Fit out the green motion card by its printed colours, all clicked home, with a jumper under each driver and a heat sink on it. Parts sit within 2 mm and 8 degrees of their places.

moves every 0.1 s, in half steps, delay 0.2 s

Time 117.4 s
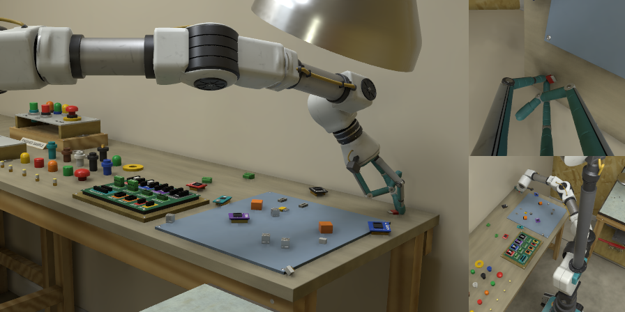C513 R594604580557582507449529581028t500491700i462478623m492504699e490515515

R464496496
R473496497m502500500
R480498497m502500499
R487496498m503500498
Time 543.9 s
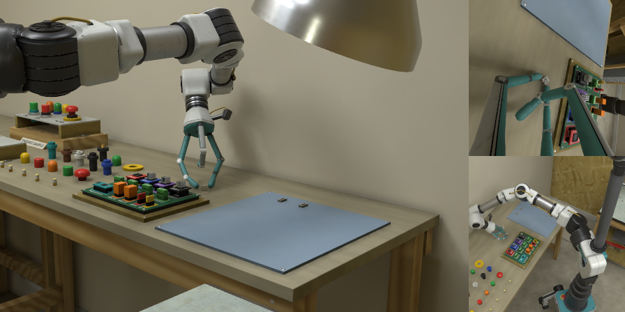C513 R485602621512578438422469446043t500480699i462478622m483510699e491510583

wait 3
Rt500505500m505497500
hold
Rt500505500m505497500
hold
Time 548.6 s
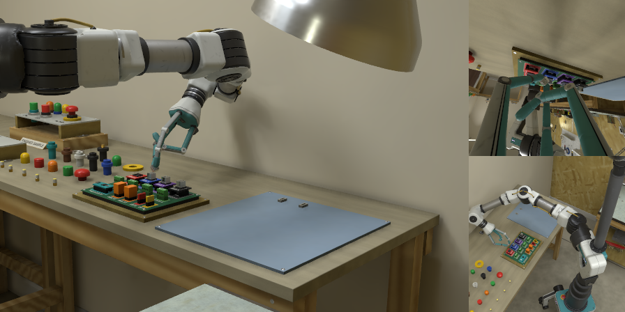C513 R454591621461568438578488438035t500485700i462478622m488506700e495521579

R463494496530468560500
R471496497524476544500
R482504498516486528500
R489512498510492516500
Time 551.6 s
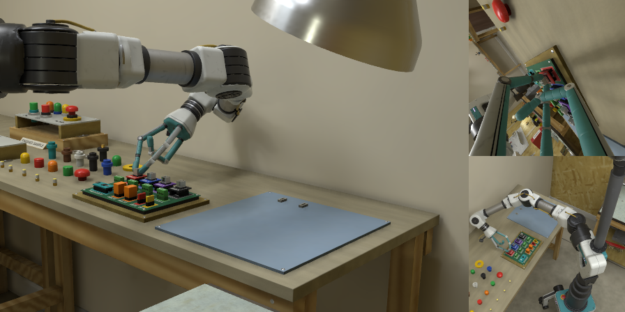C513 R446595622447561441585538463038t500482700i462478622m486507699e496528577

hold
Rt500500501
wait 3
R499490498504498499500
R499480496509496497500
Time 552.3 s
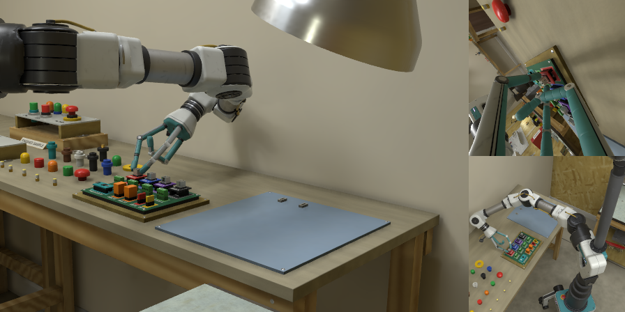C513 R446595622447561441585538463042t500480700i462478622m483509699e496528577

R499462496525488493500m500501501
R498446494541478490500
R497442492560466483500e538442451
R497450491570458475500e539442444
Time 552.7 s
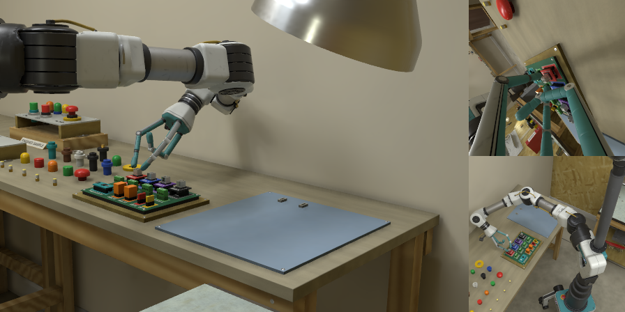C513 R446591622453570447588539473043t500480700i462478622m483510700e500524574

R494468489574450470500
R493488487571446466500
R492500488564444465500
R492506488557448463500
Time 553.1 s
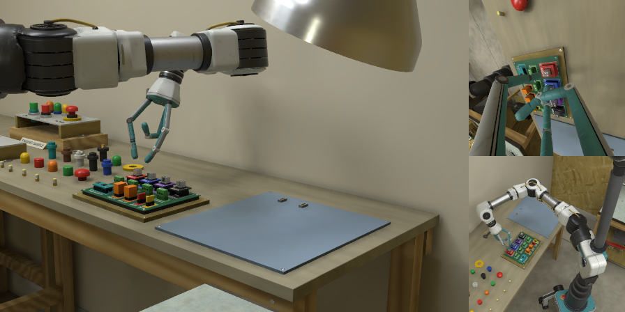C513 R448586622480594473596525515043t500480700i462478622m483510700e506515564

R490506491545456465500
R490506491532466472500
R494502494519480483500
R496502495509490490500
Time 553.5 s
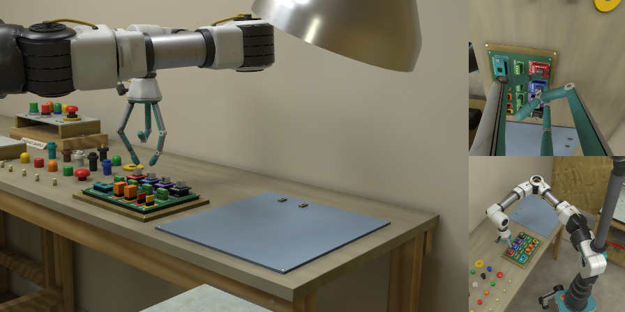C513 R448588622505600501589495546043t500480700i462478622m483510700e508513560

hold
R499500496501498497500
R497498497
hold
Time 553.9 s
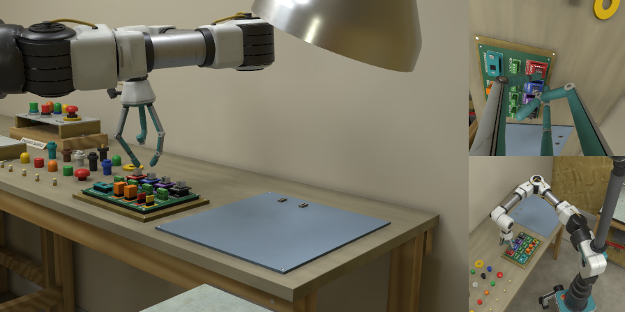C513 R448589622509599505586490549043t500480700i462478622m483510700e508512560

hold
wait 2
R499500496
R499504496
R499510496
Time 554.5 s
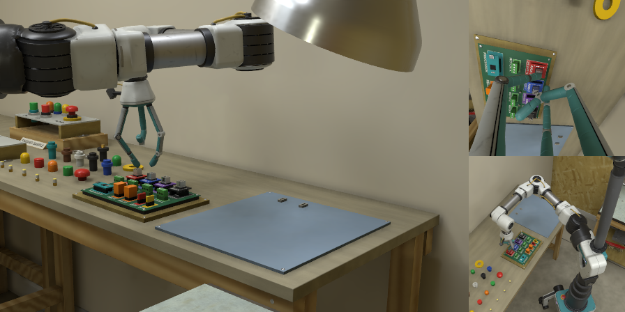C513 R448589622509599505586489550043t500480700i462478622m483510700e508512560

R497512499
R497516499
R500518500t500497501
R502522499t500494502
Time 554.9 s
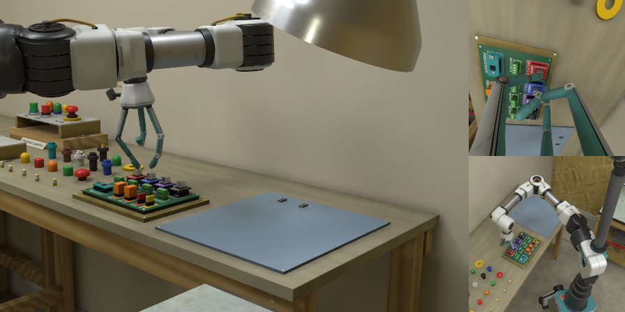C513 R448590622509599505586490550041t500483698i462478622m483510700e508513560

R503522501t500490503
R503524501t500486505
Rt500484506
hold
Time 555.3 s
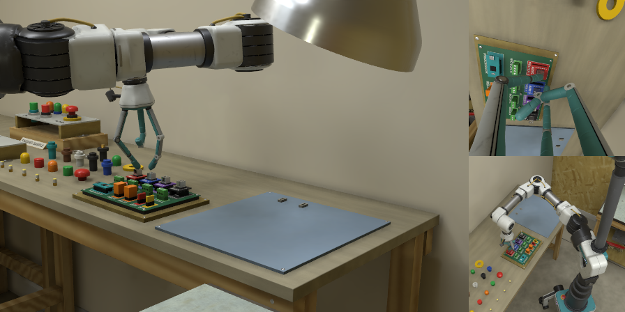C513 R448590622508600505586490550040t500484697i462478622m483510700e508513560

Rt500483506
Rt500482505
Rt500481505
Rt500481505
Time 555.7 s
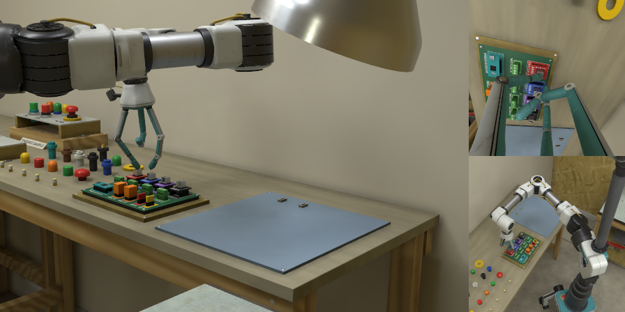C513 R448590622508600505586491550041t500482699i462478622m483510700e508513560

Rt500481505
Rt500496501i510506534m498501499
R499522498t500489501i551530575m493504499
R500516500t500481502i555532566m489506500
R502504499t500471502i552530531m486508500
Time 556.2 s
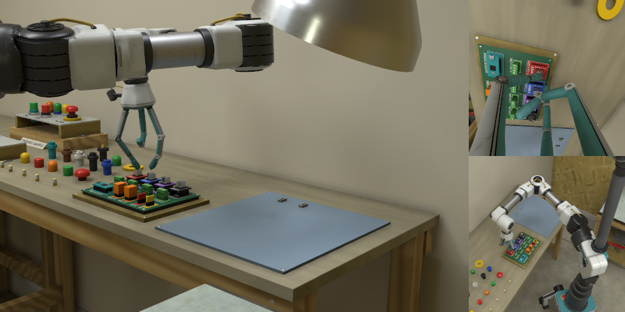C513 R448590622508600505586491550038t500483697i467481646m482511699e508513560

R499496498t500462503i534520507m485508500
R494488494t500455502i525515503m485509500
R492478490t500471500i520512501m485509500e501486496
R489452487t500497500i512507500m489506500
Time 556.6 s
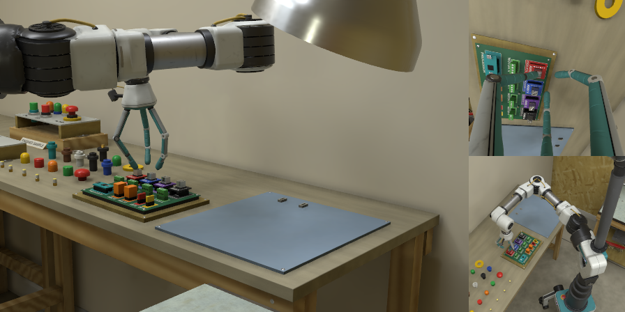C513 R448591622508600505586490550073t500450699i533519699m464520699e508513560

R486434479t500508501
R479412471t500509501m498501500
R477398466
R474392463
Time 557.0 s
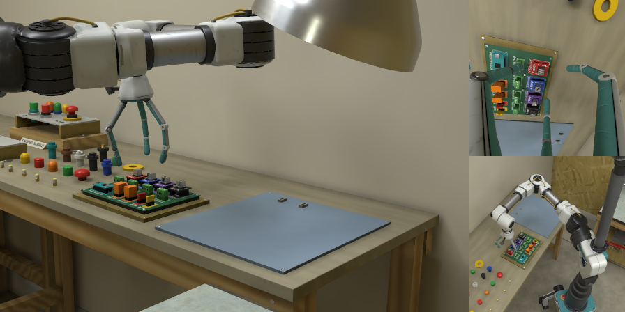C513 R447582620509599506586489550101t500441699i548528699m451528699e508509559

R477398464
R479414471
R484434478
R490458484
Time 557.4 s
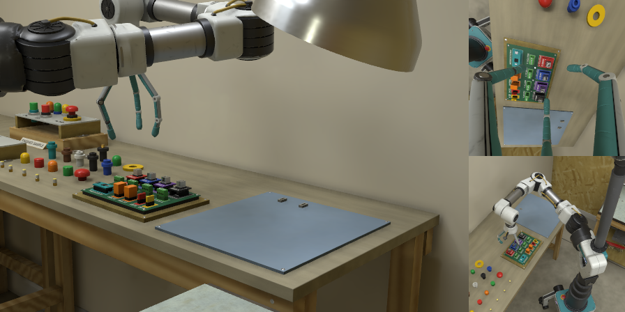C513 R443564614509599506586489550099t500444700i548528699m451528699e507505559

R495476491
hold
hold
hold
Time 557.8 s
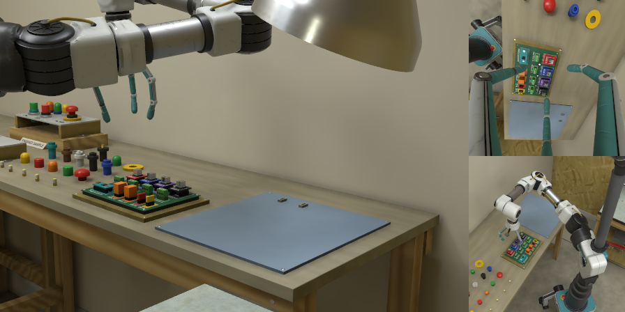C513 R441557612509599506586489549099t500444700i548528699m451528699e507503560

hold
hold
hold
hold
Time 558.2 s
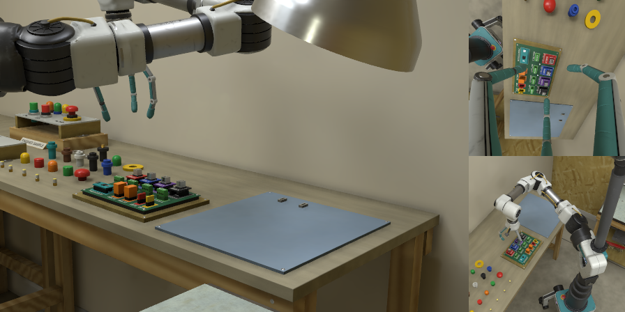C513 R441557612509599505586489549099t500444700i548528699m451528699e507503560

hold
hold
hold
hold
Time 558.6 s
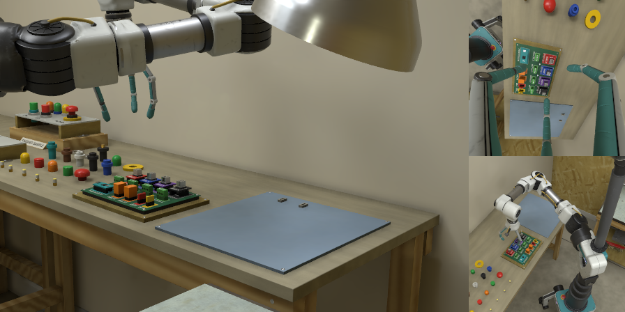C513 R441557612509599505586489549099t500444700i548528699m451528699e507503560

done
